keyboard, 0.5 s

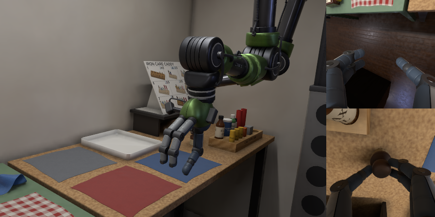R 181 353 1344, 0 100 -1, -44 -1 -90, 28, tips 0 -23 146, 12 22 147, -12 22 147. L 47 224 571, -32 86 -40, 54 52 67, 60, tips 0 39 145, 12 -38 146, -12 -38 146. Base. Camera 1226, 1 19 98, 100 -6 0

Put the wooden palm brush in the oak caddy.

R> a1 r15 x15 index 0 -2 -1 middle 0 -2 -1
